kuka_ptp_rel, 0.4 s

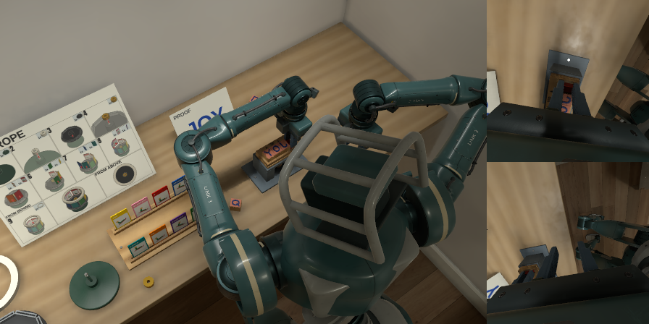R joints 123 58 -98 133 -63 93 -29, 296 -196 167, 0 -1 -100, -97 -24 0, 38. L joints 97 2 -87 84 97 -94 4, 419 -73 107, 0 0 -100, -98 -22 0, 17. Torso joints 256. Base. Camera -296 340 1242, 51 -19 -84, -37 -93 -1

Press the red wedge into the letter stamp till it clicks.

R: PTP_REL {A1 0.08, A2 -0.01, A3 0.07, A4 0.03, A5 0.10, A6 0.04, A7 0.06}
L: PTP_REL {A1 0.25, A2 0.06, A3 0.32, A4 0.08, A5 0.20, A6 -0.29, A7 0.08}
L: GRIP(0.0)
